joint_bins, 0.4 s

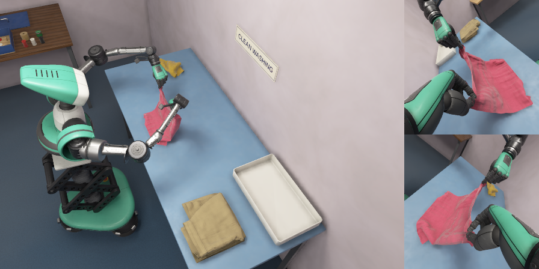R joints 98 36 -68 71 110 -85 -49, 582 -125 1030, 0 0 -100, 8 100 0, 0, tips 14 43 122, 17 55 124, 6 45 62, -10 43 56, -22 42 51. L joints 112 39 -93 70 128 -76 -55, 585 129 1030, 0 0 -100, -9 100 0, 0, tips 10 -45 121, 17 -52 124, 6 -45 63, -10 -43 56, -22 -41 51. Torso joints 207. Base. Camera 190 -1274 2320, 28 57 -77, 91 -42 2

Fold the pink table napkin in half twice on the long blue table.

124 115 127 103 123 130 112 0 128 128 128 128 128 128 128 128 128 128 128 128 128 128 128 117 115 129 103 126 127 114 0 128 128 128 128 128 128 128 128 128 128 128 128 128 128 128 128 128 128 128
